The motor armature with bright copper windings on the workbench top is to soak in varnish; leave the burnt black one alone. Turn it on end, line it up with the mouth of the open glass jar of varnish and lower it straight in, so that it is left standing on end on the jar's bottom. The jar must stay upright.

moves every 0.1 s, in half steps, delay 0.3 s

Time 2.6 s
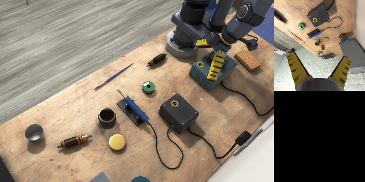C556 R557631363462592494508496400088e582561408

hold
R492502497
R480506493
R456514488499500503500
R431522478500498504500
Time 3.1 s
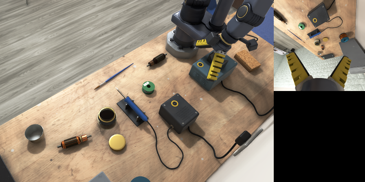C556 R557631362462592493508496400088e582561408

R411532471499498509500
R401542469499498513494
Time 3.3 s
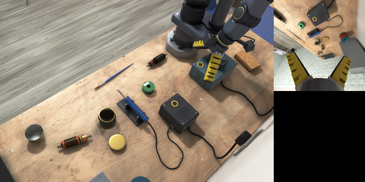C556 R554632362462592493508496400088e580562408

R397546468500496515500
R395552469499496513486
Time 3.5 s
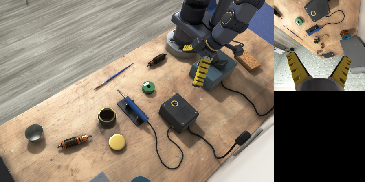C556 R545635359461592493509496400088e576563405

R395556469497496514500
R399560469500496515489
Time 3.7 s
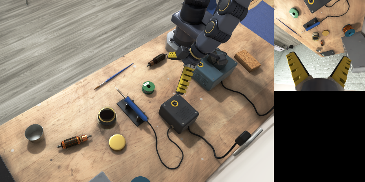C556 R534640355456589492510496401084e571567400

R401564469500498515500
R402568471498498516491
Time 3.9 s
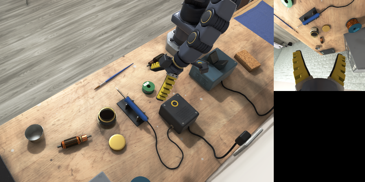C556 R523645352452587492511497401075e564572394

R407570473498496516500
R411578471499496513494
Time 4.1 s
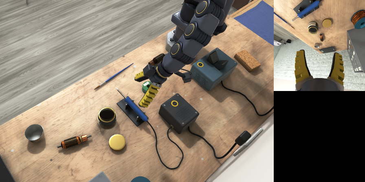C556 R512652349447585491513498401066e558578389

R415582472498496512500
R419588476500496511500
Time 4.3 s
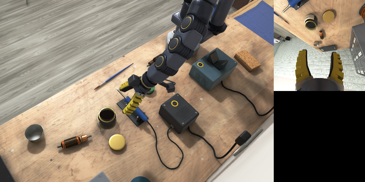C556 R499662345442581490514498401059e548590382

R429590479
R439594482501498502500
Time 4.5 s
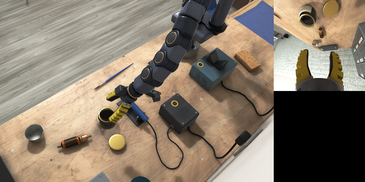C556 R490671342439578490515499401054e541600379

R451588485501498502500
R468574489
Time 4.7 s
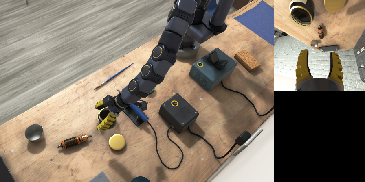C556 R484678340437577489516499401054e537605378

R480558493
R490536496
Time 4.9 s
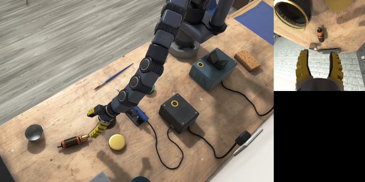C556 R477688338437577489517500401054e530616376

R497520499
hold
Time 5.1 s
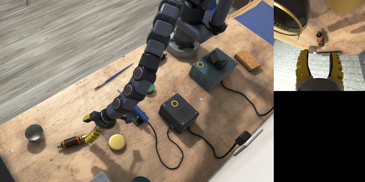C556 R474695337437577489517500401054e525624376

R499500498
hold
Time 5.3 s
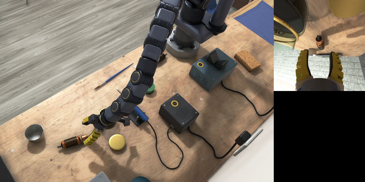C556 R474699337437577489517500401054e523629376

hold
R496506500
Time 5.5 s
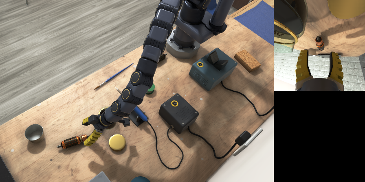C556 R474699337437577489517500401054e523629376

R489518500
R487534501
R489550500
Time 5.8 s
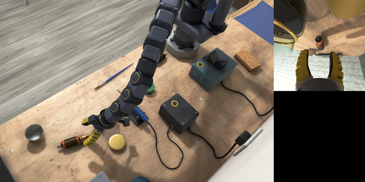C556 R473699337437577489517500401054e523629376

R492550501
R496536500
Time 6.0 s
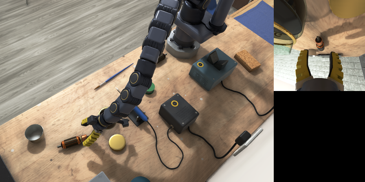C556 R472700337437577489517500401054e522631376

R498518501
hold
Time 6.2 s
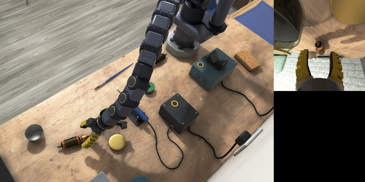C556 R471706337437577489517500401054e521637376

R500500500
R500500500500500500460
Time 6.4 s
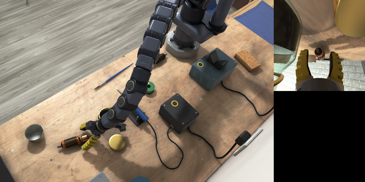C556 R471710337437577489517500401054e520641376

R500500500500500500460
R500500500500500500460
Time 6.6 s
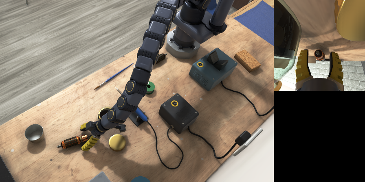C556 R471711337437577489517500401054e520641377

R500500500500500500469
hold
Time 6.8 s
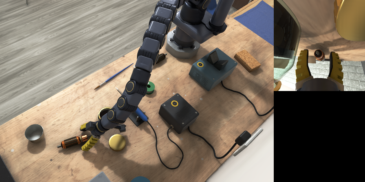C556 R471711337437577489517500401052e520641376

hold
hold
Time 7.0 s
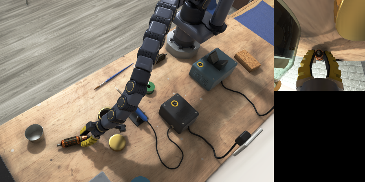C556 R471710337437577489517500402020e520641376

hold
R498498501503500492500
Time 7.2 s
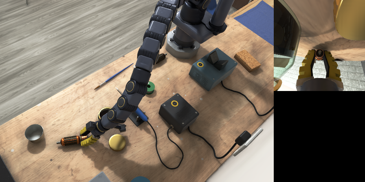C556 R471710337437577489517500401018e520641376

R498492501503500481500
R497482497495508467500
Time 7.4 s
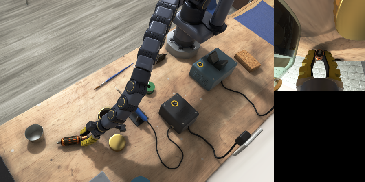C556 R471710337437576489517500401017e520641376

R496476495485516457500
R496474489464530454500
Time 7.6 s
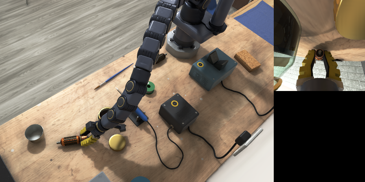C556 R471710337438578489517500401017e519641376

R494476485447544459500
R492474486443552460500
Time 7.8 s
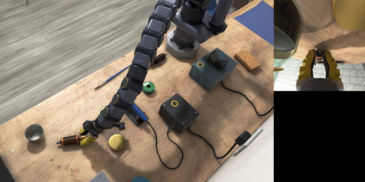C556 R470709337447584490514497401017e517638377

R490472491444556458500
R484466493448556452500
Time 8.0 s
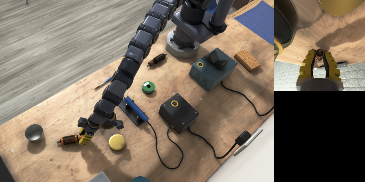C556 R470706336461591484503484401017e512636379

R480462497450554447500
R478464500456550444500
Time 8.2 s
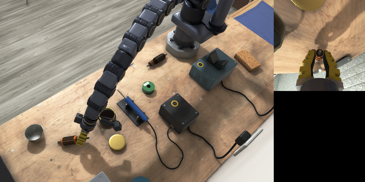C556 R469703334470591471480465409017e507632383

R475464502458550439500
R470454506461548436500
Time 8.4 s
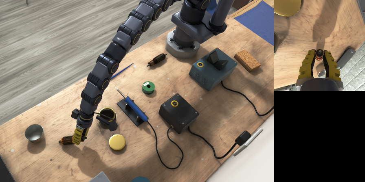C556 R467700333478589459455454424017e503630388

R470436510464544433500
R483416518470538437500
